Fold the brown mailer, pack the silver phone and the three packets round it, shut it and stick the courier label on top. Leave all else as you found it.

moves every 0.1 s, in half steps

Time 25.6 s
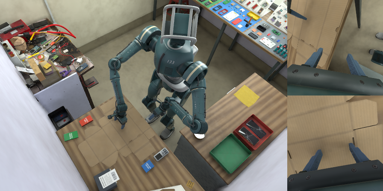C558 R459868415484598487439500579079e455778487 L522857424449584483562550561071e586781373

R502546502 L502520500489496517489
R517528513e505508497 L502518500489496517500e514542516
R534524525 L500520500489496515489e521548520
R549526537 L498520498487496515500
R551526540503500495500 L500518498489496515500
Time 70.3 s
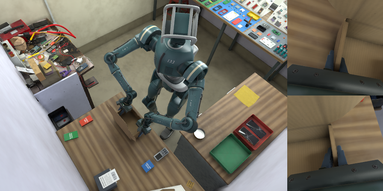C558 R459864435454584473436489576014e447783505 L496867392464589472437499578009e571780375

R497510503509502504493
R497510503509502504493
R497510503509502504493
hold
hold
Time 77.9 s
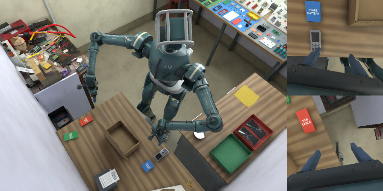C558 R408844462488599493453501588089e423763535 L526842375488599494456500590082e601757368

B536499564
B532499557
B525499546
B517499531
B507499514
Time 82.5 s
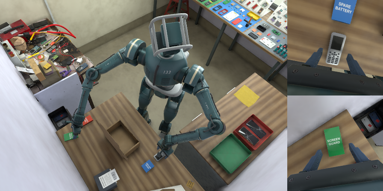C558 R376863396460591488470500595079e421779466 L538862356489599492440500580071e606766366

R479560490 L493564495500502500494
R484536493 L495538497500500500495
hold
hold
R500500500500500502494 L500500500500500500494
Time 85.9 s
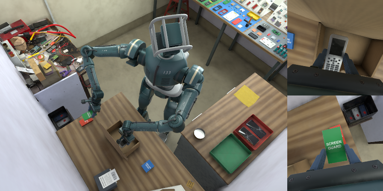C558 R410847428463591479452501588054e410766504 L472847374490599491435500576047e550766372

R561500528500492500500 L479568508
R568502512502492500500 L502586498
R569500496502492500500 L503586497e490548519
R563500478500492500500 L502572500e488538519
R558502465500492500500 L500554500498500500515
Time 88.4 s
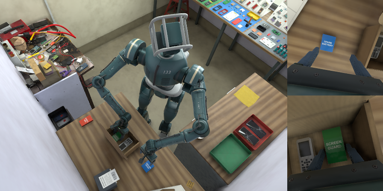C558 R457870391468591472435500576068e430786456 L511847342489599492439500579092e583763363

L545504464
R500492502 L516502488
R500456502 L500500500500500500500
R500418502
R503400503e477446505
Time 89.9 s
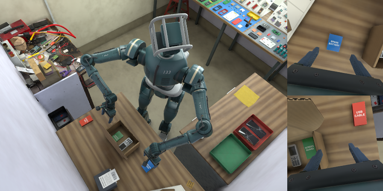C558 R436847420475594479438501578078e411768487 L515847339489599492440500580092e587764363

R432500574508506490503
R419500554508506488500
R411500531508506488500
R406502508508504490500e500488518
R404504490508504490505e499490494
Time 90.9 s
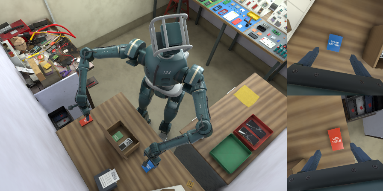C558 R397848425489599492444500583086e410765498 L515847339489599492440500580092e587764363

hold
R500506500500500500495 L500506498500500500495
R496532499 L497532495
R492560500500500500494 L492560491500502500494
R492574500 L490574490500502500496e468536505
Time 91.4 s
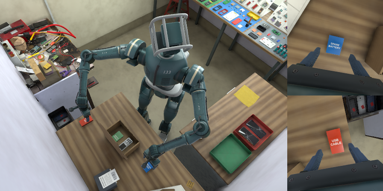C558 R397855425489599492444500583076e410768496 L514854338489599492440500580085e585768364

R491574498500500500494 L490572490500500500494
R491570498 L492568491500500500494
R493562495e508526472 L492564493498500500495
R495538497 L495540497
R498512498498500502500
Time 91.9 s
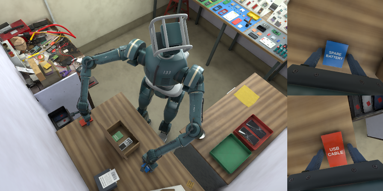C558 R395872424489599493444500583070e412775489 L512871336489599492440500580074e577778366

hold
R500500500500500500494 L502500500500500500494
hold
L500500500500500500494
hold
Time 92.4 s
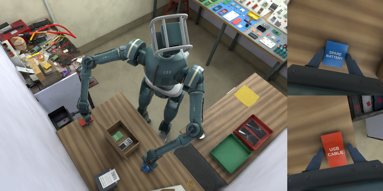C558 R395872424489599492444500583070e412775489 L512871336489599491440500580062e578778366

L500500500500500500494
hold
R500500500500500500494 L500500500500500500494
hold
R500500500500500500494 L500500500500500500494
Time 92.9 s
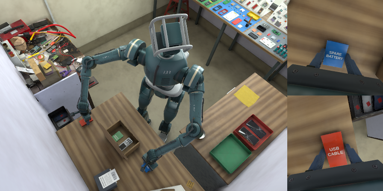C558 R395872424489599492444500583054e412775489 L512871336489599491440500580057e578778366

hold
R500500500500500500494
hold
hold
hold
R503470503500500500494 L502472502
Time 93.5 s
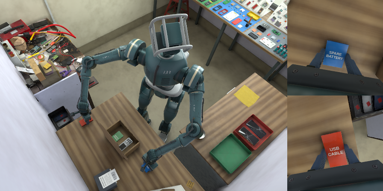C558 R395872424489599492444500583050e412775489 L512870336489599492440500580057e578778366

R507442505 L507444503
R509430506 L507428505
R512434508 L502432512e521456492
R522450508 L474440530502498500500e495462495
R537466511500498500500 L443448551e467472499
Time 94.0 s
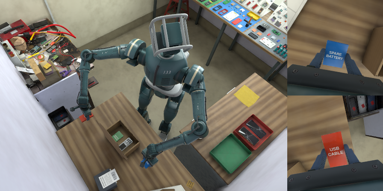C558 R399855426488599492444500583050e410768497 L509853341489599492439500580057e582768364

R544476513502496500500 L427452561500496500500e453476502
R546476513 L425456563500496500500e442480504
R546474513500498500500 L424474567500496500500
R546474513500496500500 L421490572500496500500
R545478511 L421500572500496500500
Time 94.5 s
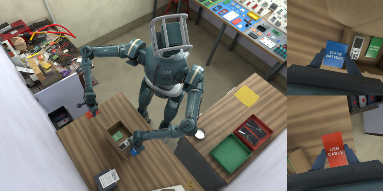C558 R411848430488599492441500581050e410765502 L488845359489599491437500577057e566764365

R548484506 L421500572500496500500e424504526
R551490499500498500500 L422500574e421502531
R552498495500496500500 L427504569500496502500
R552502493502496500500e499502478 L456532542
R552500487e499496474 L484556514
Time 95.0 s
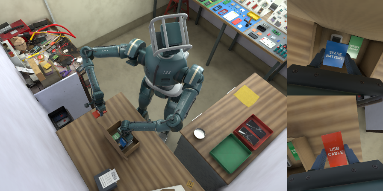C558 R424847429489599492440500580050e410765500 L472848374490599491434500575057e548767373

R546500476500498500500e501502465 L502572500
R540500465500496500500e503502454 L502570498
R534500460e505504448 L500562500
R534500458500496500500 L500552500498500500515
R534500460 L500530500
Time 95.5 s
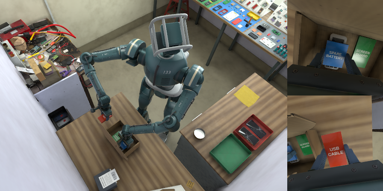C558 R436847419489599492437500578050e411765488 L472866374489599491434500575061e545778377

R534498460 L502508500500500500500
R534498460500498498500
R534500460500496500500 L500492500
R534500460498496500500 L500462500
R534498458 L502428500
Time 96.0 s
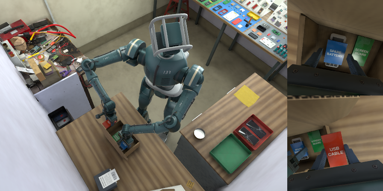C558 R444847409489599491436500576050e414768475 L472863374489599491434500575072e546777376

R534496458500498500500 L502410502e512442479
R534494458500496500500e520496451 L504414501e513444483
R532496456 L517444486e525464482
R529500455 L532476469e535480480
R531504455 L538492459
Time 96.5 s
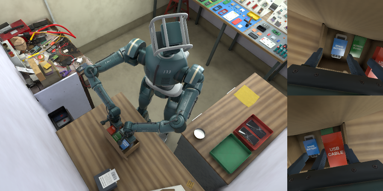C558 R454846396490599491434500575050e420768462 L477846370489599491434500575072e552765371

R530510457 L543492460500502498495
R517534472 L558488463500510498500
R504562489 L577486467497518497494
R500578500 L587486469497520497496
R500576500 L587486469497522497494e578474481
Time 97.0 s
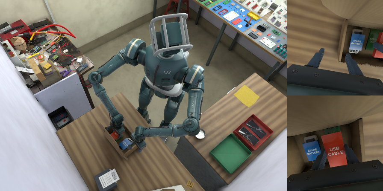C558 R457860391490599491434500575050e426776456 L496842361490599490445503583060e569762365

R500566500e516528488 L587488469497522497496
R498552500500500500516e514522491 L587486469497522495494
R500528500 L587486467497520495500
L587488469499520496496
L587486469499522496500
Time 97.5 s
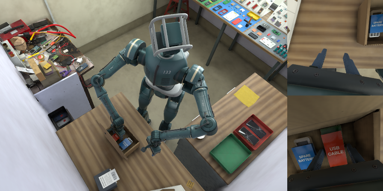C558 R457869391490599491434500575066e429781454 L520838353491599489463507593050e592756363

R498492500 L587486469497522497495
R500458500 L587486469497520497500
R502422502 L582488470497520495500
R503404503 L550494483
R500410508e480448510 L517498494500504498500
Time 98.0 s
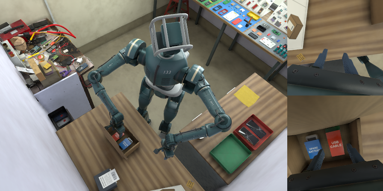C558 R458853392490599490434500575066e426774456 L538836346492599488478510597045e611755368

R486442521
R473474536
R468490544
R470490541502498500497
R481490527502486502500
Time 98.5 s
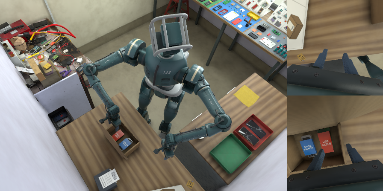C558 R451846400490599491434500575065e419768466 L538835346493599488478510597045e611755368

R492492512503472503496
R497492507503466503500
R497490507502466502497
R499490506502466502500e495486507
R499490506503464503500e497480503
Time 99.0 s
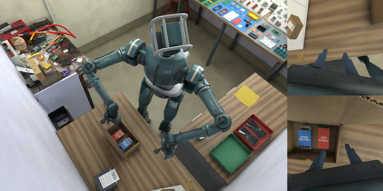C558 R450843403490599489413497549058e417765469 L538835346493599488478510597045e611755368

R499490504503464503500e497488505 Le500494500
R499490504503466503495e497494507
R499490506503466503500e497488505
R498492509503466503497
R497488507502466502500 L500500500
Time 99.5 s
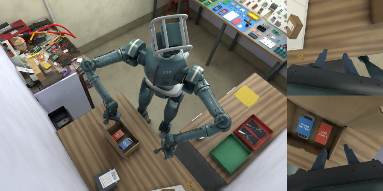C558 R450840405491599489402493518050e416762470 L538836346493599488478510597045e611755368

R499488504502466502500
R499490504503466503500
R499490504503464503495
R499490506503464503500
R499490506502468502500
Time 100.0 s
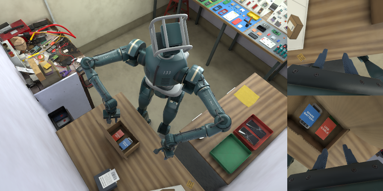C558 R450837406492599488402490484045e415760472 L538835346493599488478510597045e611755368

R499494504502480502500
hold
hold
B500500499
B501500490
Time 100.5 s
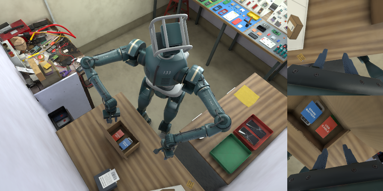C558 R449837407492599488403490479045e415760473 L538835346493599488478510597045e611755367

B502502474
B503504457
B504505444
B504505439
B504505440
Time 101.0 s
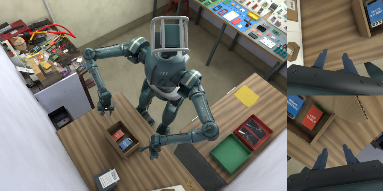C558 R438837423490599490401490497045e416760492 L514835347491599490497510599045e592755355

B503505447
B502504460
B501502478
hold
hold
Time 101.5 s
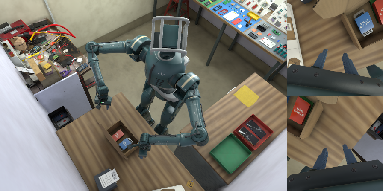C558 R433837432489599491401490507045e419760506 L501835349490599491507510599045e576755348

hold
hold
hold
R509480484500486498500 L493480508502514502500
R518460468499470496500 L484460514504530501500
R520452461497464495500 L481452514506536501500
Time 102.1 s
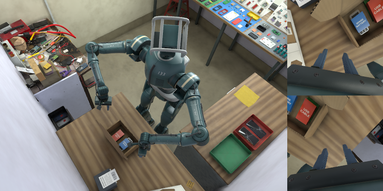C558 R435832428492599490400491497045e419758503 L500831350488599494517508598045e577754349

R521456463497464495500 L483454516506534501500
R519454463499466494500 L483454516507534503500
R519454463499466494500 L483454516506536501500
R516456462497464495500 L478456511506536501500
R505458458497464495500 L472460504504534501500e480482502
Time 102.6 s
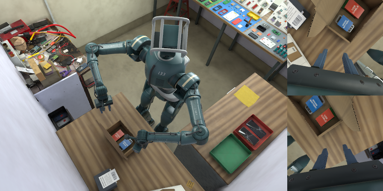C558 R440820418501599486407496464045e420754497 L495819354487599503549503587045e575750349

R475468448499466494500e509488463 L454470477505534503500
R444478440499466494500 L436478450507534503500
R429482435497466495500 L427486438506534501500
R432486441497468497500 L431488443504532501500
R458490466498480498500 L458492466502520502500
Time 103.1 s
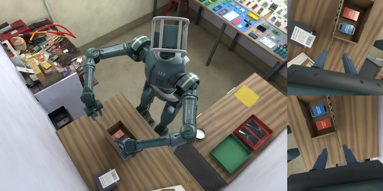C558 R427814403511599487423500437045e423755484 L479813342489599513573500568045e558750350

L487496488
R500500500
hold
hold
hold
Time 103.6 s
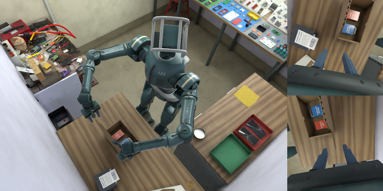C558 R425813401511598487424500434045e424755483 L477812341489598513575500566045e556751351

L500500498
hold
L500502498
hold
hold
hold
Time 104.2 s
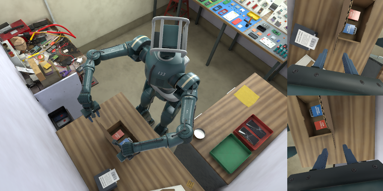C558 R425813401511598487424500435045e424755483 L477812341489598513575500566045e556751351

R503530497500502500489 L497530505500500500489
R507560494500504500477 L494558509500500500477
R511572494500504500500e502528491 L492572510e486526501
R511564494500504500500e504522491 L491566508e486522503
R507538496500504500500 L495540507
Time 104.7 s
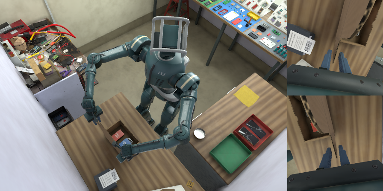C558 R427828400511598487422500437022e425761481 L475827343489598513575500566022e553756351

R502514498
R500500500
R500500500500500500478 L500498500500500500478
hold
R500500500
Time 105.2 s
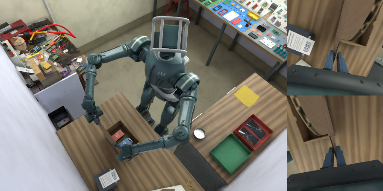C558 R427829400511598487422500438005e425762481 L475827343489598513575500566007e553757351

hold
hold
hold
hold
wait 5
R505500503498516500500 L505498505500484500500
